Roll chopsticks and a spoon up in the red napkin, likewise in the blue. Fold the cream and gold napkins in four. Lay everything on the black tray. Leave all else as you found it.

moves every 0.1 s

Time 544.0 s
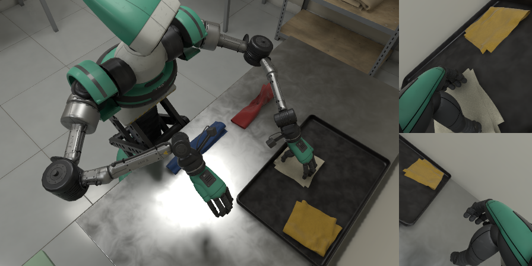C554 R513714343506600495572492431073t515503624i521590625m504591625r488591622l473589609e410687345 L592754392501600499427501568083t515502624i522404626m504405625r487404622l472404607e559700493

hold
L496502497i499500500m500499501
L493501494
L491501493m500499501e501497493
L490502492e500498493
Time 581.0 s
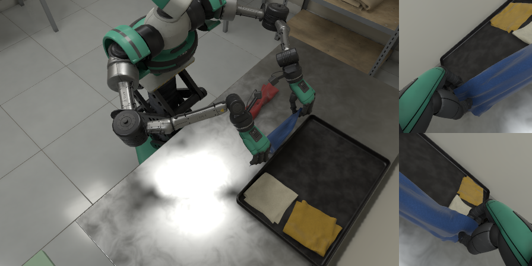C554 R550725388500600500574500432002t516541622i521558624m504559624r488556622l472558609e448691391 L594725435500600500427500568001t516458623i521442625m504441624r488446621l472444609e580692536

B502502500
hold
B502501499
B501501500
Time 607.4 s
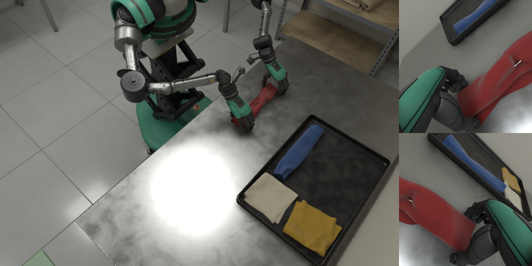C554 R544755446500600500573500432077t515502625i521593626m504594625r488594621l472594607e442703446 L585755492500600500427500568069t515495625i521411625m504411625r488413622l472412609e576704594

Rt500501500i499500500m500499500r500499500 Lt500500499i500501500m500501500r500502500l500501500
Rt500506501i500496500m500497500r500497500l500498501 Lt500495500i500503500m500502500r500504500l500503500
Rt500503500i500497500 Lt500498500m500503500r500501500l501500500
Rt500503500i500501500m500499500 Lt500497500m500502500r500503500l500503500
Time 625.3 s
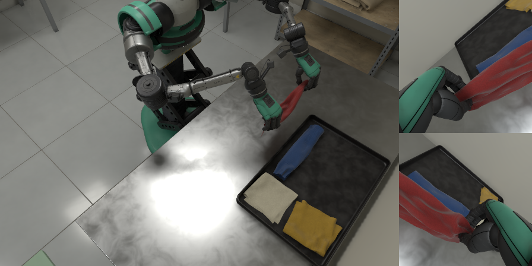C554 R564722420500600500573500432002t516542622i520559625m504560624r488555621l473557609e461690429 L605722465500600500426500568001t516458622i521442625m504442624r488445622l472443610e587691566

B505498501
B505498500
B505498500
B505499500
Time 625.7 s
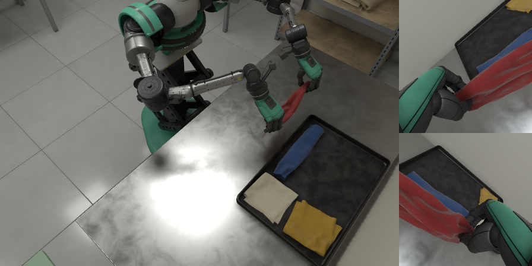C554 R565722418500600500573500432002t516542622i520559625m504560624r488555621l473557609e463690427 L606722463500600500426500568001t516458622i521442625m504442624r488445622l472443610e588691564

B505499500
B505498500
B505498500
B505498500
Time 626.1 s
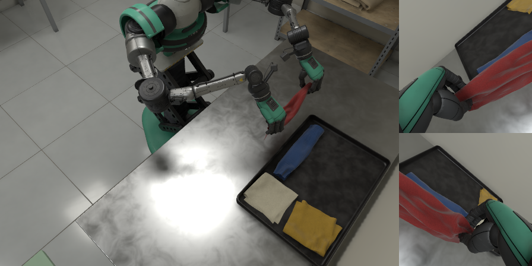C554 R566722416500600500573500432002t516542622i520559625m504560624r488555621l473557609e464690425 L607722461500600500426500568001t516458622i521442625m504442624r488445622l472443610e590691562

B505499500
B505499500
B505498500
B505498500
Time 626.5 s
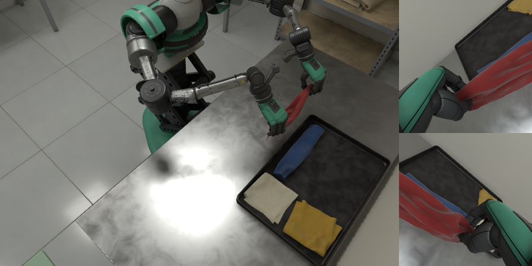C554 R567722415500600500573500432002t516542622i520559625m504560624r488555621l473557609e465690423 L609722459500600500426500567001t516458622i521442625m504442624r488445622l472443610e591691560

B505498500
B504499500
B504499500
B504499500
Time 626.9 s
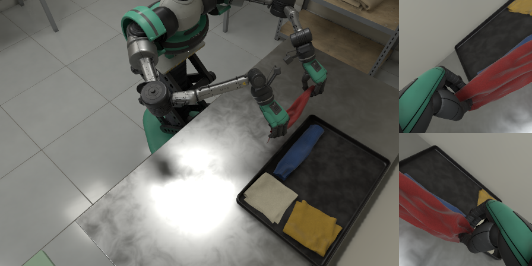C554 R568722413500600500573500432002t516542622i520559625m504560624r488555621l473557609e466690421 L610722458500600500426500568001t516458622i521442625m504442624r488445622l472443610e592691558

B504499500
B503499500
B503499500
B503499500
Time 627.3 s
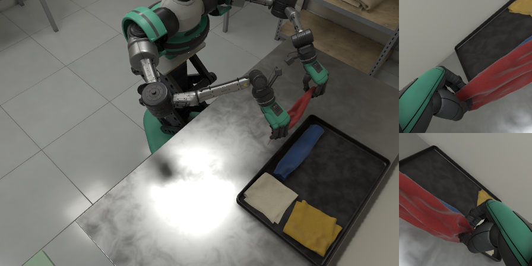C554 R569722411500600500573500432002t516542622i520559625m504560624r488555621l473557609e467690420 L610722456500600500426500568001t516458622i521442625m504442624r488445622l472443610e593691557

hold
B502499500
hold
hold
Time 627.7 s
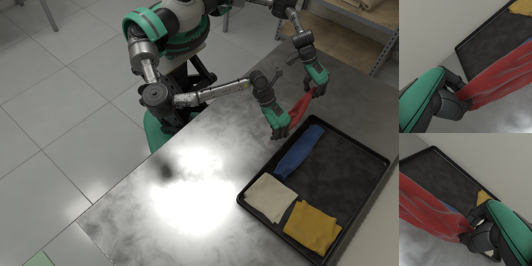C554 R569722411500600500573500432002t516542622i520559625m504560624r488555621l473557609e467690419 L611722456500600500426500568001t516458622i521442625m504442624r488445622l472443610e593691556

B501500500
hold
hold
hold
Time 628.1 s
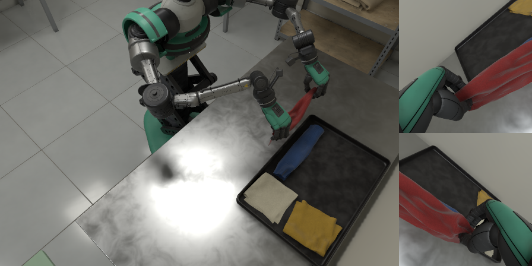C554 R570722410500600500573500432002t516542622i520559625m504560624r488555621l473557609e467690419 L611722455500600500426500568001t516458622i521442625m504442624r488445622l472443610e593691556

hold
B501499500
B502499500
B502499500
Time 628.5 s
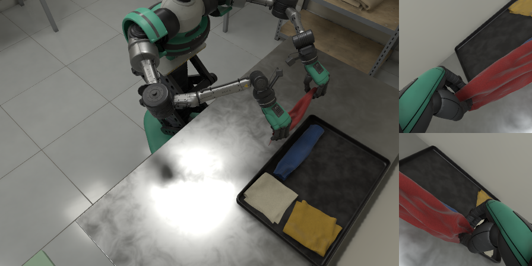C554 R570722410500600500573500432002t516542622i520559625m504560624r488555621l473557609e467690418 L611722455500600500426500568001t516458622i521442625m504442624r488445622l472443610e593691556

B503500500
B503499500
B503499500
B503499500
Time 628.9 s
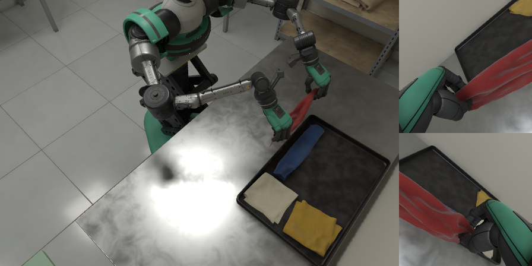C554 R571722409500600500573500432002t516542622i520559625m504560624r488555621l473557609e468690417 L612722454500600500426500567001t516458622i521442625m504442624r488445622l472443610e594691555

B504499500
B504499500
B504499500
B504498500
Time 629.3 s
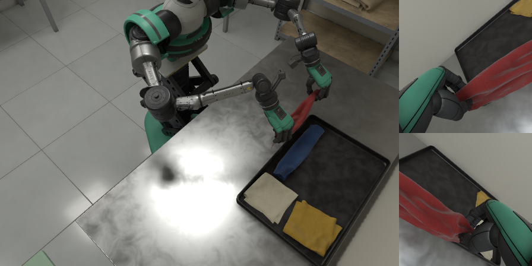C554 R572722407500600500573500432002t516542622i520559625m504560624r488555621l473557609e469690416 L613722452500600500426500568001t516458622i521442625m504442624r488445622l472443610e595691553

B505498500
B505498500
B505499500
B505499500
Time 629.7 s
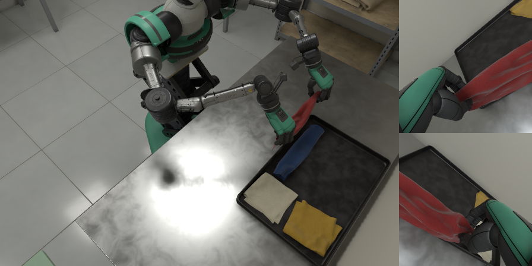C554 R573722405500600500573500432002t516542622i520559625m504560624r488555621l473557609e470690414 L614722450500600500426500567001t516458622i521442625m504442624r488445622l472443610e596691551

B505499500
B505498500
B505498500
B505498500
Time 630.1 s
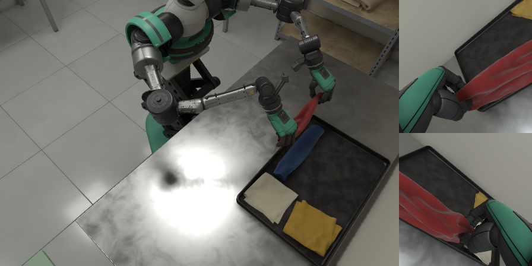C554 R574722403500600500573500432002t516542622i520559625m504560624r488555621l473557609e471690412 L615722448500600500426500568001t516458622i521442625m504442624r488445622l472443610e597691549

B505498501
B505498501
B505499500
B505499499
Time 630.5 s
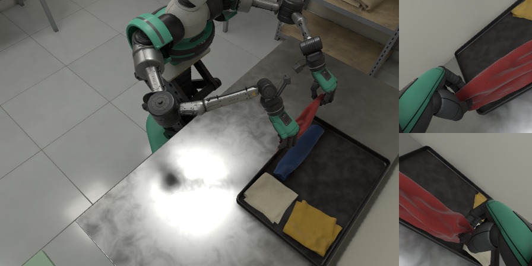C554 R575722401500600500573500432002t516542622i520559625m504560624r488555621l473557609e472690410 L616722446500600500426500567001t516458622i521442625m504442624r488445622l472443610e598691547

B505498500
B504498500
B504499500
B504499500
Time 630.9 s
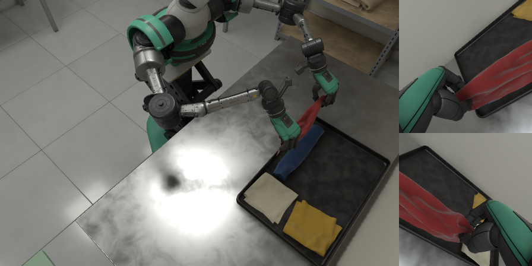C554 R576722400500600500573500432002t516542622i520559625m504560624r488555621l473557609e473690408 L617722445500600500426500567001t516458622i521442625m504442624r488445622l472443610e599691545

B504499500
B504499500
B503499500
B503499500
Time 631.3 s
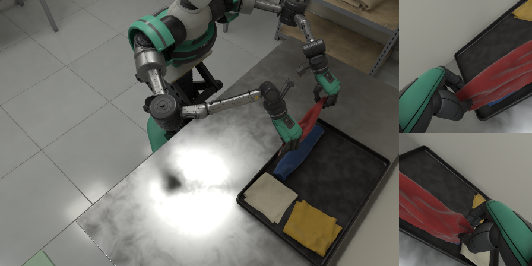C554 R577723398500600500573500432002t516542622i520559625m504560624r488555621l473557609e474690406 L618723443500600500426500567001t516458622i521442625m504442624r488445622l472443610e600691544

hold
B502499500
hold
B502499500
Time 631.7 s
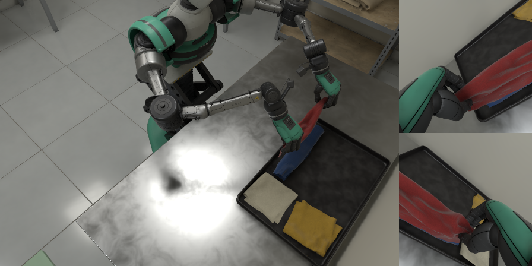C554 R577722398500600500573500432002t516542622i520559625m504560624r488555621l473557609e475690406 L618722443500600500426500567001t516458622i521442625m504442624r488445622l472443610e600691543

hold
hold
hold
hold
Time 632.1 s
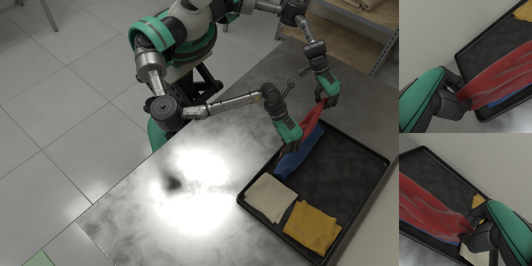C554 R577722397500600500573500432002t516542622i520559625m504560624r488555621l473557609e475690405 L618722442500600500426500567001t516458622i521442625m504442624r488445622l472443610e600691543

B501500500
hold
B502500500
B502499500
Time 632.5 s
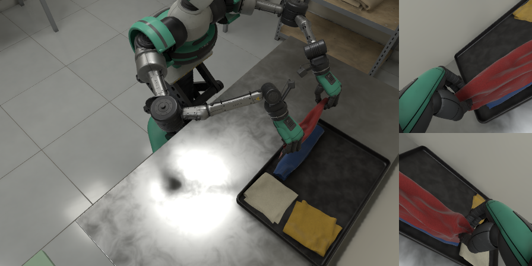C554 R577722397500600500573500432002t516542622i520559625m504560624r488555621l473557609e475690405 L619722442500600500426500567001t516458622i521442625m504442624r488445622l472443610e601691543

B503499501
B503499501
B503499500
B503499499
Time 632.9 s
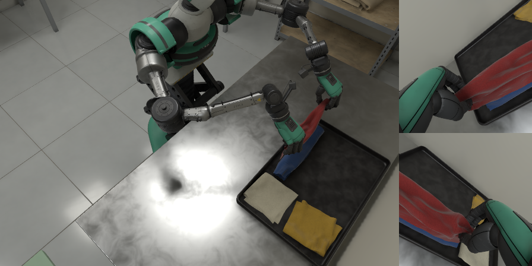C554 R578722396500600500573500432002t516542622i520559625m504560624r488555621l473557609e476690404 L619722441500600500426500567001t516458622i521442625m504442624r488445622l472443610e601691542

B504499500
B504499500
B504498500
B505498500
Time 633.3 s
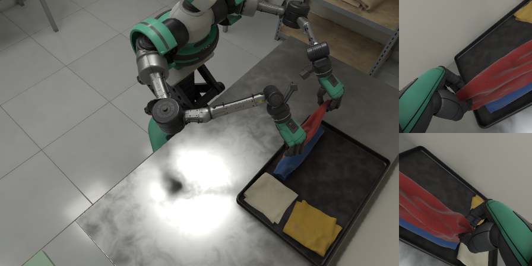C554 R579722394500600500573500432002t516542622i520559625m504560624r488555621l473557609e477690402 L620722439500600500426500567001t516458622i521442625m504442624r488445622l472443610e602691540

B505498500
B505499500
B505499500
B505499500
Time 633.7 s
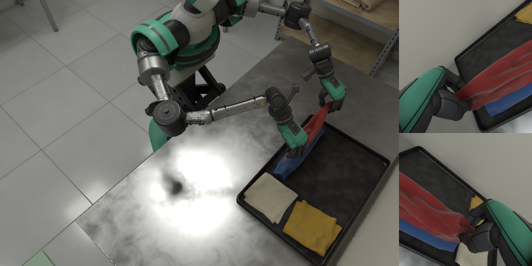C554 R580722392500600500573500432002t516542622i520559625m504560624r488555621l473557609e478690400 L622722437500600500426500567001t516458622i521442625m504442624r488445622l472443610e603691538

B505498500
B505498500
B505498500
B505498500
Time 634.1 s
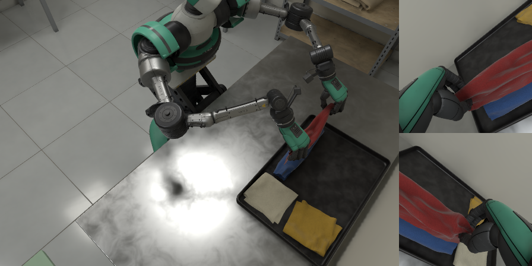C554 R581722390500600500573500432002t516542622i520559625m504560624r488555621l473557609e479690398 L622722435500600500426500567001t516458622i521442625m504442624r488445622l472443610e605691536

B505498501
B505499501
B505499500
B505499499
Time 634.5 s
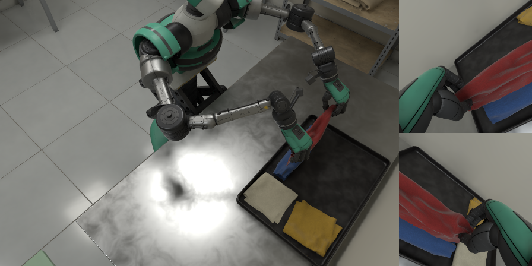C554 R583722388500600500573500432002t516542622i520559625m504560624r488555621l473557609e480690396 L624722433500600500426500567001t516458622i521442625m504442624r488445622l472443610e606691534

B504499500
B504499500
B503498500
B503499500
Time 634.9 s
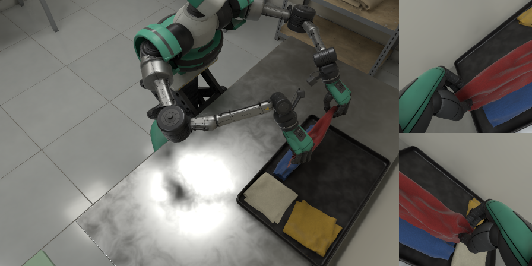C554 R583722387500600500573500432002t516542622i520559625m504560624r488555621l473557609e481690395 L625722432500600500426500567001t516458622i521442625m504442624r488445622l472443610e607691532

B503499500
hold
B502499500
hold
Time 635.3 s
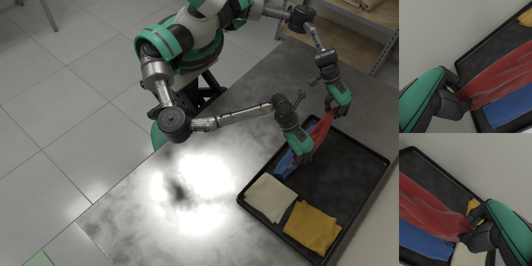C554 R584722386500600500573500432002t516542622i520559625m504560624r488555621l473557609e482690394 L625722431500600500426500567001t516458622i521442625m504442624r488445622l472443610e607691532

B501500500
hold
hold
hold
hold
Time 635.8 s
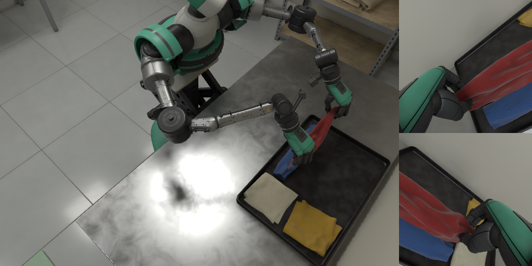C554 R584722386500600500573500432002t516542622i520559625m504560624r488555621l473557609e482690394 L625722431500600500426500567001t516458622i521442625m504442624r488445622l472443610e607691531

R504505496502500502500 L503505496502500502500
R508510493503500503500 L508510493503500503500
R510513492504500504500 L510513491504500504500
R509512492503500504500 L509513491504500504500
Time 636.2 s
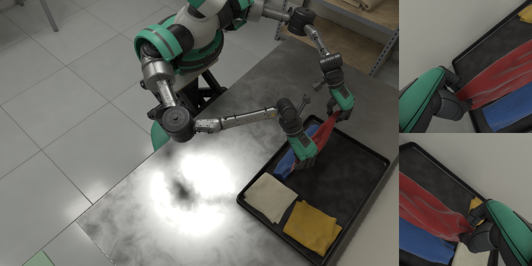C554 R587726384496600504573506432002t516542622i520559625m504560624r488555621l473557609e486691395 L628726429496600504426494567001t516458622i521442625m504442624r488445622l472443610e606692527

R508511492503500503500 L508511491503501503500
R508511493503500502500 L508510492502501502500
R508511493502500502500 L508511493502500502500
R508510492501500502500 L507511493502500502500
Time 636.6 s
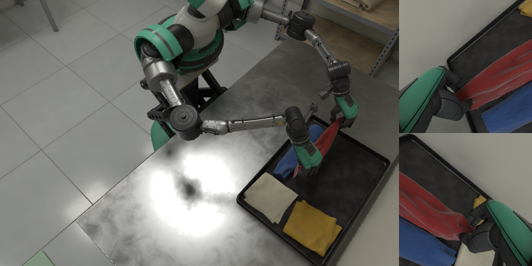C554 R590731380491599508573512433002t516542622i520559625m504560624r488555621l473557609e491692397 L631731425491599508427488567001t516458622i521442625m504442624r488445622l472443610e604693521

R508510493501500501500 L507510493
R507510493501500501500 L507510493
R506510494 L507510493500500500500
R507509494 L507509494
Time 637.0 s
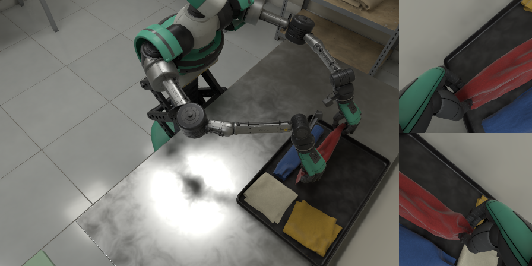C554 R593736377489599510573514433002t516542622i520559625m504560624r488555621l473557609e496693400 L635736422490599509427486567001t516458622i521442625m504442624r488445622l472443610e603694517

R506509494 L506509494
R506509495 L506509494
R506508494 L506508494
R507507494 L507508494
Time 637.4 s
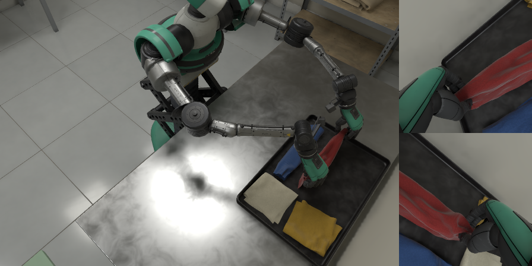C554 R596740375489599510573515433002t516542622i520559625m504560624r488555621l473557609e499694402 L637740420490599510427486567001t516458622i521442625m504442624r488445622l472443610e601695513

R507507494499500499500 L507508493
R507507493 L507507493499499499500
R507507493498500498500 L506507493498500498500
R507506493497500497500 L507507493498500498500
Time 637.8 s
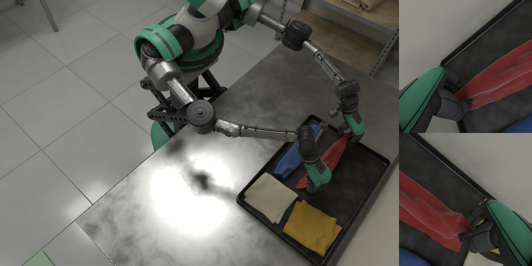C554 R599743372491599508573513433002t516542622i520559625m504560624r488555621l473557609e503694405 L641743417491599508427488567001t516458622i521442625m504442624r488445622l472443610e599695509

R507506493497500497500 L507506493497500497500
R507506494497500497500 L507505493497500497500
R504504497 L504503497498500498500
L501500499
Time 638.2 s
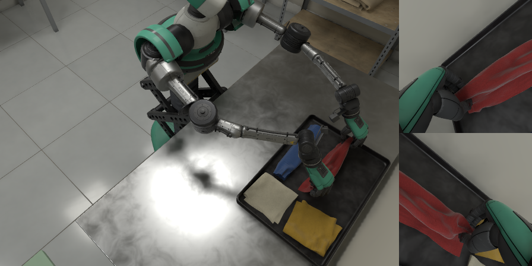C554 R602746369494600505574507433002t516542622i520559625m504560624r488555621l473557609e504695406 L643746414494600505427492568001t516458622i521442625m504442624r488445622l472443610e597696507

R500499500
hold
hold
hold
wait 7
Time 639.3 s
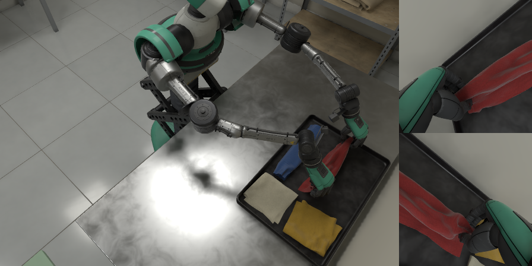C554 R602746369494600505573507433002t516542622i520559625m504560624r488555621l473557609e505695406 L643746414495600505427493568001t516458622i521442625m504442624r488445622l472443610e597696508

R501502499498500498500 L501502499498500498500
R502505497497500496500 L503505498496500496500
R502506498496500495500 L503507498496499496500
R502505499496500495500 L501506499496499496500
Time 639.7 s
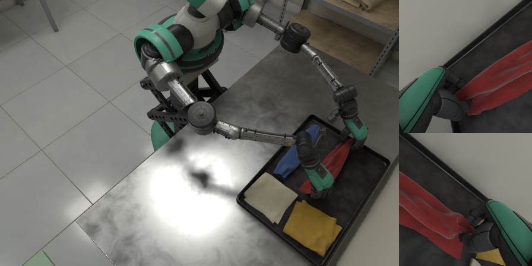C554 R603748368499600501574501432002t516542622i520559625m504560624r488555621l473557609e503697405 L645748413499600501426499568001t516458622i521442625m504442624r488445622l472443610e598698509

R501505499496500495500 L500504499495500495500
R500504500496500495500e490503494 L500504500495500495500e505503511
R498503501495500495500 L499504502495500495500
R497503502495500495500 L497503502495500495500
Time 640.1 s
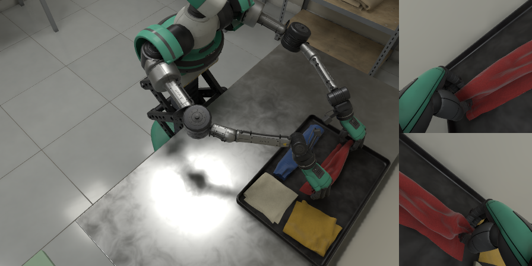C554 R604750368506600494573491433002t516542622i520559625m504560624r488555621l473557609e498699403 L645750413507600494427509567001t516458622i521442625m504442624r488445622l472443610e600700514

R496503504495500494500 L496503504495500494500
R496503505495500494500 L496502505495500494500
R495503505495500494500 L495502505494500495500
R495502504495500494500 L495502504494500495500
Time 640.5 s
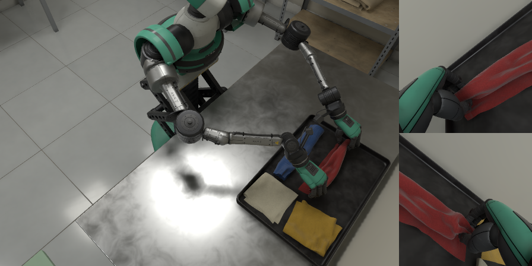C554 R602751369515598486572480434002t516542622i520559625m504560624r488555621l473557609e492702400 L644751414515598486428521566001t516458622i521442625m504442624r488445622l472443610e602703521

R495502504495500495500 L496502504495500495500
R496501504495500495500 L496501504496500495500
R496501504496500495500 L496501504496500495500
R496501504496500496500 L496501504496500496500
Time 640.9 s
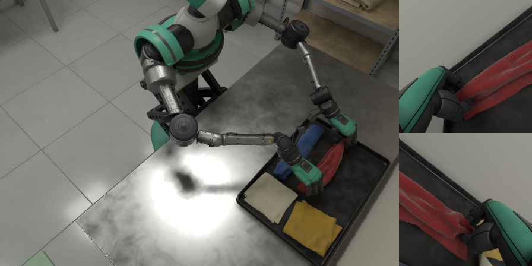C554 R601752371523595480570469436002t516542622i520559625m504560624r488555621l473557609e487705399 L642752415523595479430531565001t516458622i521442625m504441624r488445622l472443610e602706526

R496501503496501496500e492502498 L496500504496500496500
R496501503496500496500 L496500503496500496500
R498499502 L498499502
Ri500495498
